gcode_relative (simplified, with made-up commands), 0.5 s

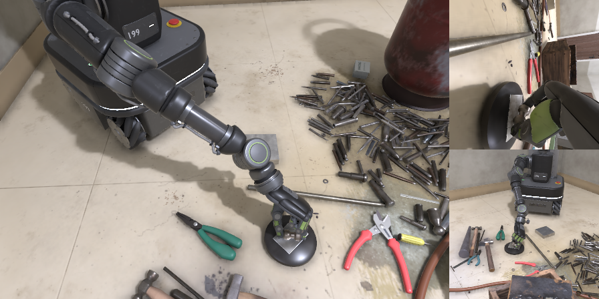R 704 -84 42, 35 -49 -80, 82 57 0, 21, tips 16 26 113, 17 77 113, 6 50 61, -12 48 55, -26 45 51. Camera 787 -365 672, -45 44 -77, 73 69 -3

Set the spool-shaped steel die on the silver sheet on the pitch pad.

G91 G1 X-3.2 Y4.5 Z17.3 A0.0 B0.0 C0.0 S21.1
M100 (thumb) -3.5 -24.5 9.1
M100 (index) -3.0 23.0 4.0
